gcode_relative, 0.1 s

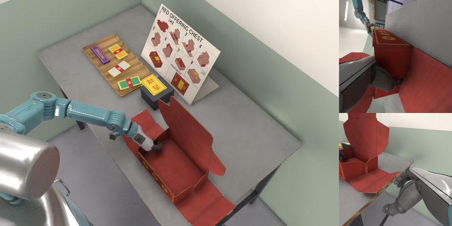R 477 -322 46, 0 56 -83, 97 19 13, 68, tips 15 6 124, 21 88 125, 4 89 125. L 546 128 21, 63 -1 -77, 0 100 -1, 0, tips 15 -41 123, 18 -53 124, 5 -54 123. Base. Camera 207 -404 1173, 35 45 -83, 78 -62 -1

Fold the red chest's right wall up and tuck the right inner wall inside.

T1 G91 G1 X-0.1 Y-0.5 Z-0.8 A0.0 B0.0 C0.0 S69.4
